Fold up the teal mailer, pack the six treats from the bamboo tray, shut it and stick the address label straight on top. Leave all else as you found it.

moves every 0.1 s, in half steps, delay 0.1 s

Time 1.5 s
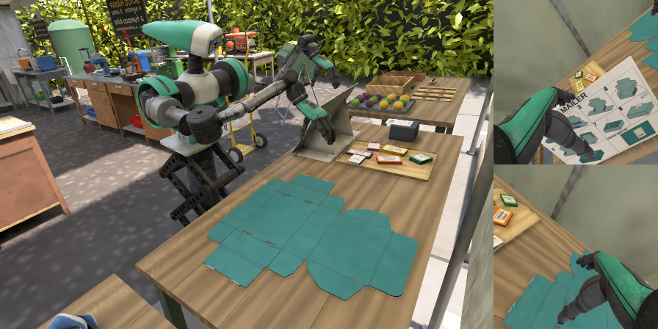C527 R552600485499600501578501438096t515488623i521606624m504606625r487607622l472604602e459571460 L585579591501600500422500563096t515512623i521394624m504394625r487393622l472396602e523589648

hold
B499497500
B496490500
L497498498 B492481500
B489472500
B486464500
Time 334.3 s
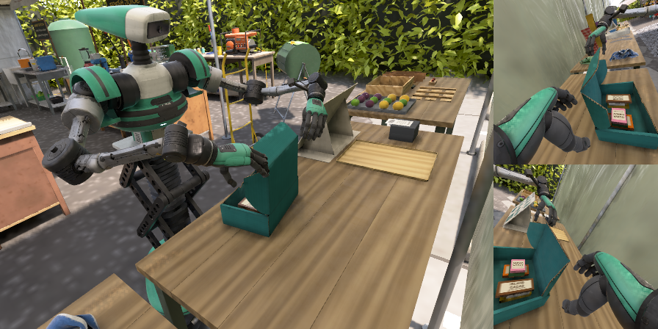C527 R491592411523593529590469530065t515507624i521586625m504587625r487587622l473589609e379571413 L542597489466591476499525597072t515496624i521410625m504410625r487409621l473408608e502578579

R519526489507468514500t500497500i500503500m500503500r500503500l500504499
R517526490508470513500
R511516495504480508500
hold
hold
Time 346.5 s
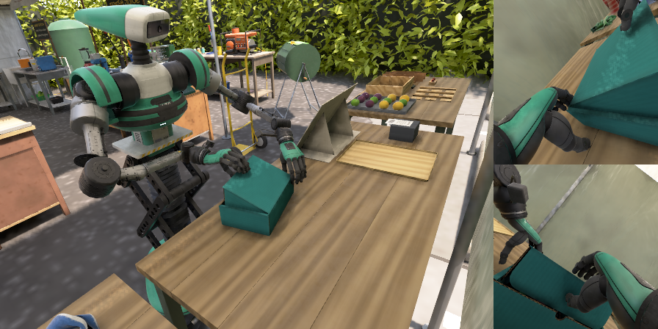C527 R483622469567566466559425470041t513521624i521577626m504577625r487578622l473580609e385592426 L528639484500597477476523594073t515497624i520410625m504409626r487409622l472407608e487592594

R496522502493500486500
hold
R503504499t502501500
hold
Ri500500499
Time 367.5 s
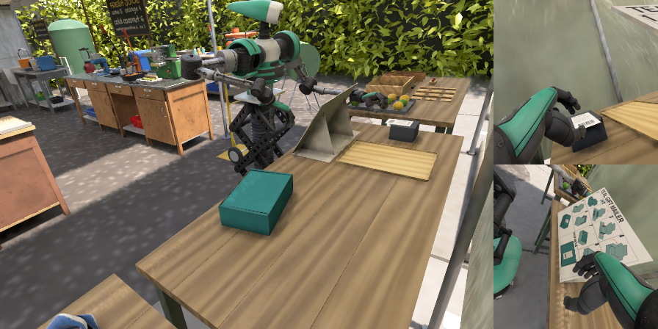C527 R529615564500600500593500536052t515514624i521580625m504580625r487581622l473583609e433544583 L666623615513557419448573543036t515478624i524426626m507427625r490460566l479461559e594610728

hold
L503510492498500496500t500498500i500502500m500502500
L508532481492500490500t501488498i500506499m500506498r500500498l500500498
L508550470488500485500t500496500i500505500m500504500r499500500l501500500
L510554461487500484500t500491498i500506499m500505499r500500499l500500499
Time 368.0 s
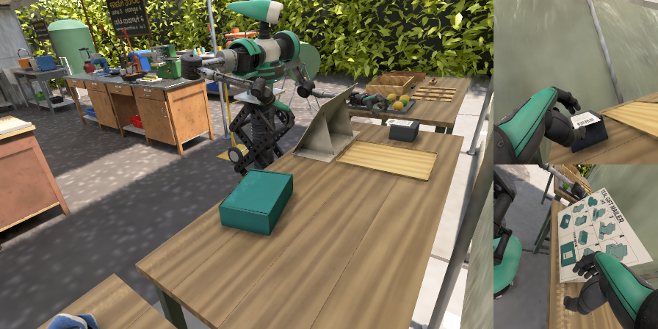C527 R529615564500600500593500536052t515514624i521580625m504580625r487581622l473583609e433544583 L667627613515553417451577541028t516473623i524430625m506430624r490460565l479461559e589613721

L513542456489500488500t499503501i500501500m500500501r500500501l500500501
L517526456t500494499i500504499m500504499r500500499l500499500
L520510463t500504502i500498501m500499501r500500501l500500501
L522502471t500504501
L517498482
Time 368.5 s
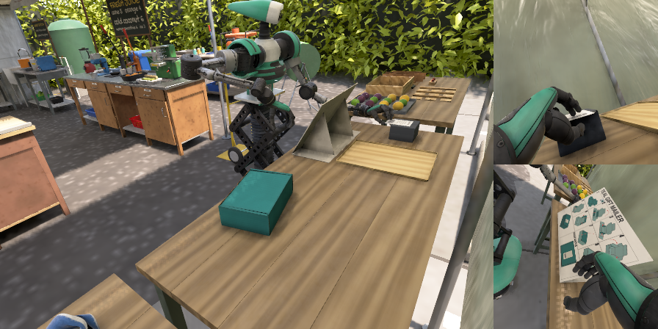C527 R529615564500600500593500536052t515514624i521580625m504580625r487581622l473583609e433544583 L672635600518546413457583535027t515473624i524432626m506432625r490460566l478461560e589610697

L509498494
hold
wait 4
L502500501
hold
hold
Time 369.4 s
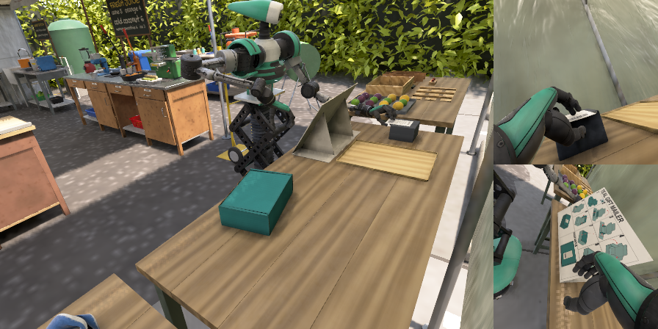C527 R529615564500600500593500536052t515514624i521580625m504580625r487581622l473583609e433544583 L673635600518547414457583536030t515476624i524431626m506431625r490460566l478461560e590609696

hold
Lt500497500i500502500m500501500
Lt500493499i500504499m500503499r500499498l501500498
Lt500498500i500502500m500501500r500499500l501500500
Lt500495499i500503499m500503499r500500499l500500499
Lt500500501i500501500m500502500r500500501l500500501
Lt500499500m500501500
Lt500496499i500502500m500502500r500500499l500500499
Lt500499500i500499500m500499500r500501500l501500500
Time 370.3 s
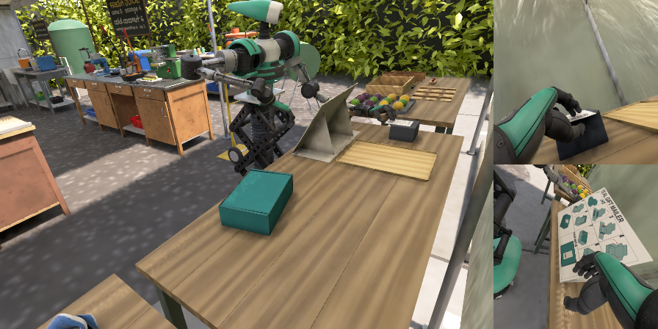C527 R529615564500600500593500536052t515514624i521580625m504580625r487581622l473583609e433544583 L673635600518547414457583536018t515468624i524436625m506436625r490460565l479461559e591609696

Lt500496500i500501500m500501500r500500499l500500499
Lt500501500m500501500r500500501l500500501
Lt500498500i500504500m500504500
Lt500501500i500499500m500499500
Lt500495499i500501499m500501499r500500499l500500499
Lt500500501i500502500m500502500r499500500l501500500
Lt500499500i500501500m500501500r499500500
Lt500497499i500502500m500502500r500500498l500500498
Lt500495499i500502500m500502500r501500497l500500497
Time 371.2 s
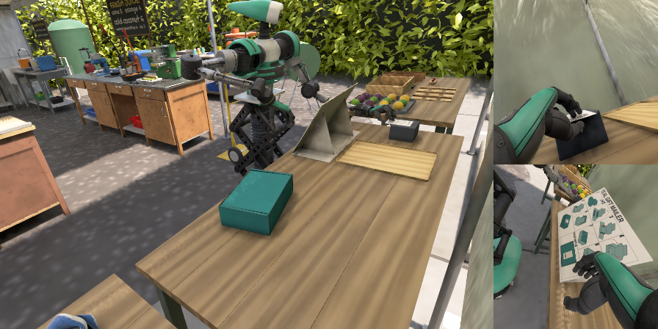C527 R529615564500600500593500536052t515514624i521580625m504580625r487581622l473583609e433544583 L673635600518547414457583536013t515466624i524438625m506438625r489460566l479461559e591609696

hold
Lr500500497l501499498
Lt500505501r500500502l500500502
Lt500503501i500499500m500501500r500500504l500500503
Lt500499500i500501500m500502500r500500502l500500502
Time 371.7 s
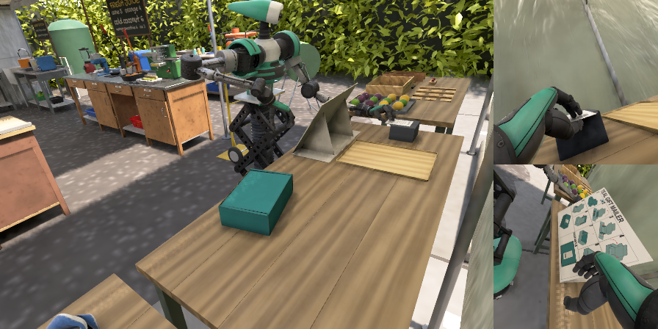C527 R529615564500600500593500536052t515514624i521580625m504580625r487581622l473583609e433544583 L673635600519547414457583536008t515463624i524440625m506438625r490460563l479461556e591609696

Lt500496499m500502499r500499498l500500499
Lt500496499r500500497l501500497
Lt500497499m500503499r500500497
Lt500499500m500502499r500500497l500499498
hold
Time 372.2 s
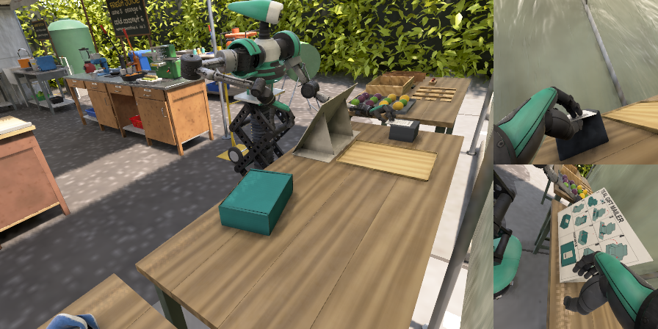C527 R529615564500600500593500536052t515514624i521580625m504580625r487581622l473583609e433544583 L673635600519547414457583536007t515461623i524441625m507438625r491460562l479461556e591609696

Lr499499499
hold
hold
L497490505
L493478510
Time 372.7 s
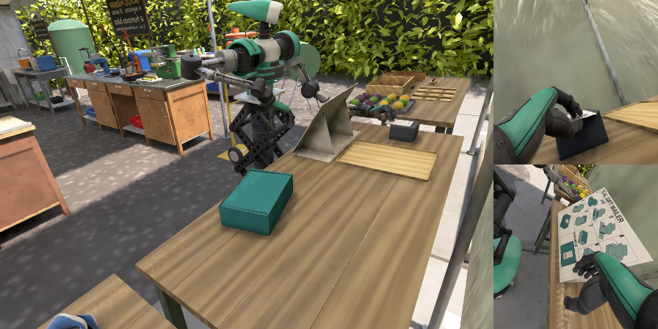C527 R529615564500600500593500536052t515514624i521580625m504580625r487581622l473583609e433544583 L673635600519547414457583536007t515461624i524441625m507438625r490459561l478460555e591609696

L491468513i500501500m500502500
L489464517e491514538
L488460521t500499501i500504500m500503501r500501506l501501504e494512544
L490458525m500504501e495510547
L490454529t500498500i500504500m500504500r500500504
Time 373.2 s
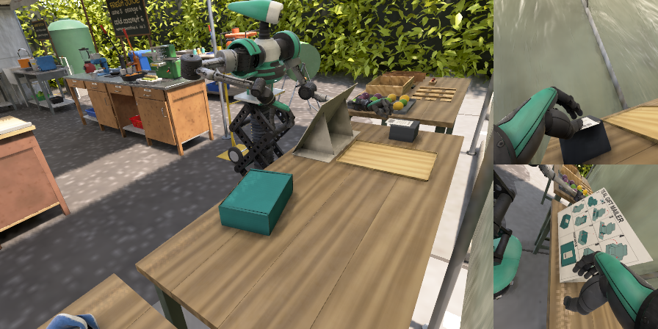C527 R529615564501600500593500536052t515514624i521580625m504580625r487581622l473583609e433544583 L671627604519547414457583536004t515461624i524443625m507442625r490460562l479460556e588613705

L488452535t500496500i500504500m500505500l500500501
L489454538i500504500m500505500
L492472523t500497499i500501499m499502499r500500499
Lt500494498i499503499m499503498r500500497l500500498
L500500500t500495499m500502499
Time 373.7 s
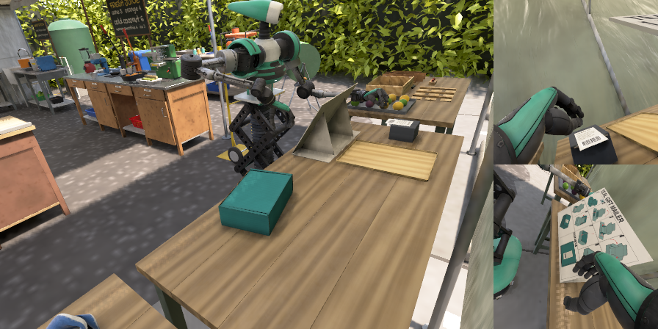C527 R529615564501600500593500536052t515514624i521580625m504580625r487581622l473583609e433544583 L668616612519547414457583536000t515458624i524448625m506448625r490460566l479461559e588614718

Lt500496499i499502500r500500497l501500497
L499498502r500499498
L497488512r500499498l500499498
L493476524
L489466545i500502499
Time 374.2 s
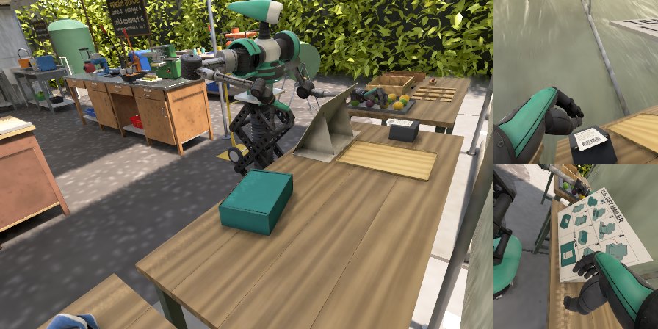C527 R529615564500600500593500536052t515514624i521580625m504580625r487581622l473583609e433544583 L668615613519547414457583536000t515457624i523448626m507448625r490459562l479460556e588614719

L484458564r500500499
L480456573
L476458575
L466462579498500499500e473480583
L455466581e457482582
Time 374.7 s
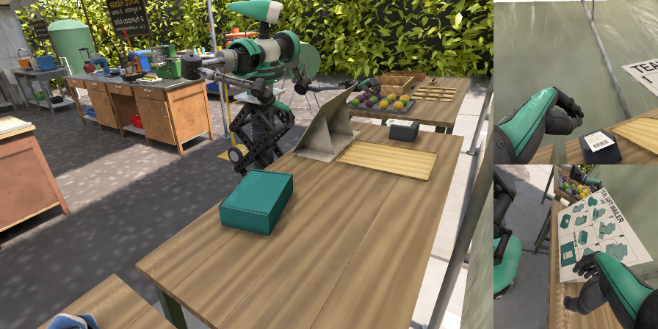C527 R529615564500600500593500536052t515514624i521580625m504580625r487581622l473583609e433544583 L663604630519547414457583536000t515457624i524448625m507448625r490459561l478460555e586611739

L449470584498500499500e441484573
L445474586498500499500
L442472586
L442474586498500499500
L445474586e406484533
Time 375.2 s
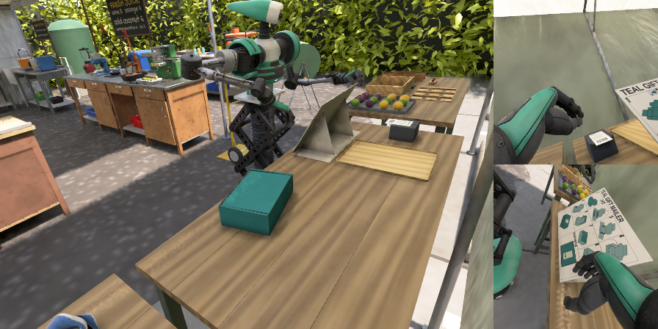C527 R529615564501600500593500536052t515514624i521580625m504580625r487581622l473583609e433544583 L649596653520546414457583535000t515457624i524448625m507448625r490459561l478460555e570606759

L445474586497500498500e404482524
L445474586
L447476582
L466486554
L488496521
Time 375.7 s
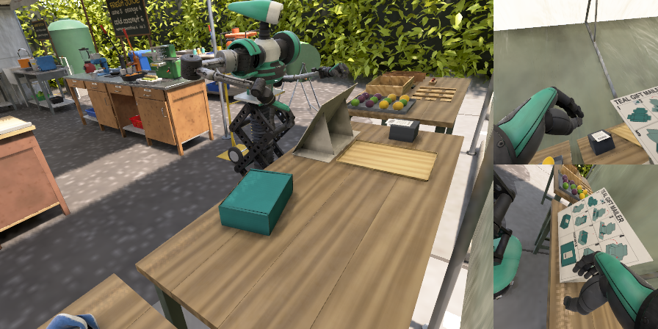C527 R529615564501600500593500536052t515514624i521580625m504580625r487581622l473583609e433544583 L633588678521545413458584534000t515457624i524448625m507448625r490459561l478460555e541600766

hold
hold
hold
L507508486
L516518470t500498499i500501499m499501499r500500501l501500501
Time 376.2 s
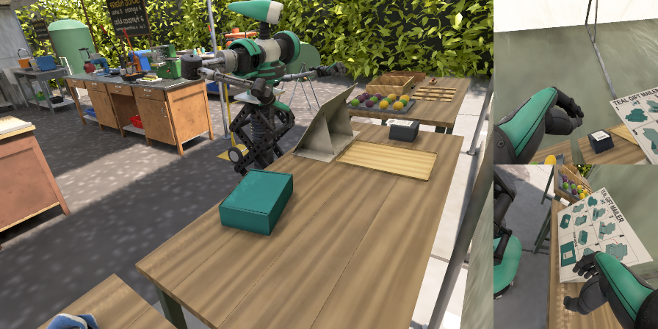C527 R529615564500600500593500536052t515514624i521580625m504580625r487581622l473583609e433544583 L633588679521545413458584534000t515457624i524448625m507448625r490459561l478460555e541600766

L520522463502500501500t500505500i500496500m500496500r500500502l501501502e538508501
L521522461503500502500t500504500i500498500m500497500r500501505l501502503
L518522462t500509500i500493500m500492500l500501503
L517522463502500501500t500504500i500497500m500497500r500500502
L518520462502500504500t500508500i500493500m500493500r500500501l500500501
